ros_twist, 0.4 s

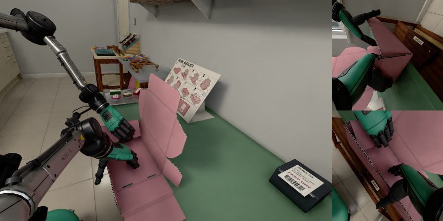R 413 -60 25, -12 -5 -99, 90 40 -13, 96, tips 15 -12 123, 21 106 124, 5 110 125, -13 107 122, -28 104 102. L 490 113 32, 66 6 -75, -1 100 6, 44, tips 10 -24 122, 24 -80 125, 4 -84 126, -13 -73 121, -27 -77 109. Base. Camera 375 -423 457, 43 76 -49, 89 -44 9

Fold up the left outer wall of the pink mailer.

right_twist: {linear: {x: 0.000, y: 0.000, z: 0.000}, angular: {x: 0.00, y: 0.00, z: 0.00}}
right_gripper: {position: 0.089}
right_thumb: {thumb_x: 0.000, thumb_y: 0.000, thumb_z: 0.000}
right_index: {index_x: 0.000, index_y: 0.000, index_z: 0.000}
right_middle: {middle_x: 0.000, middle_y: -0.005, middle_z: 0.000}
right_ring: {ring_x: 0.000, ring_y: 0.000, ring_z: 0.000}
right_little: {little_x: 0.000, little_y: 0.000, little_z: 0.000}
left_twist: {linear: {x: -0.002, y: -0.002, z: -0.028}, angular: {x: 0.30, y: -0.01, z: 0.00}}
left_gripper: {position: 0.027}
left_thumb: {thumb_x: 0.000, thumb_y: 0.000, thumb_z: 0.000}
left_index: {index_x: 0.000, index_y: 0.000, index_z: 0.000}
left_middle: {middle_x: 0.000, middle_y: 0.000, middle_z: 0.000}
left_ring: {ring_x: 0.000, ring_y: 0.000, ring_z: 0.000}
left_little: {little_x: 0.000, little_y: 0.000, little_z: 0.000}
cmd_vel: {linear: {x: 0.000, y: 0.001}, angular: {z: 0.002}}
